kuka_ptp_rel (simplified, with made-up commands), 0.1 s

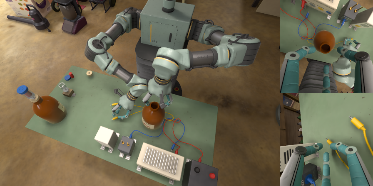R joints 100 10 -121 101 95 -107 -4, 579 -118 51, 54 -43 -73, -49 54 -68, 24, tips 0 -20 147, 17 10 146, -17 10 146. L joints 120 23 -101 85 149 -107 -125, 528 89 274, 7 -6 -100, 76 -64 10, 66, tips 0 41 146, 36 -21 147, -36 -21 146. Torso joints 248. Base. Camera 828 139 850, -47 -20 -86, -34 94 -3

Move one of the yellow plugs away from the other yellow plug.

R: PTP_REL {A1 -0.21, A2 -0.51, A3 -0.06, A4 -0.90, A5 0.80, A6 -0.18, A7 -0.29}
R: GRIP(24.0)
